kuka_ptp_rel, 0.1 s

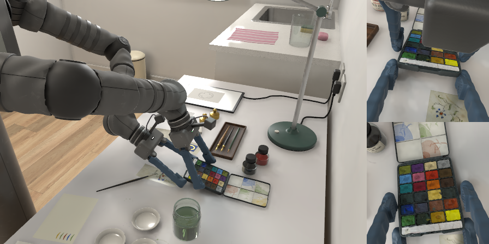R joints 84 -1 -116 69 -137 77 78, 637 31 32, 42 -13 -90, -28 -96 0, 102. L joints 55 32 -100 104 7 -70 -66, 585 47 20, 83 -24 -50, -28 -96 0, 92. Camera 618 -645 622, -5 85 -53, 100 7 1

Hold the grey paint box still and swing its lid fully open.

R: GRIP(82.1)
L: GRIP(82.0)
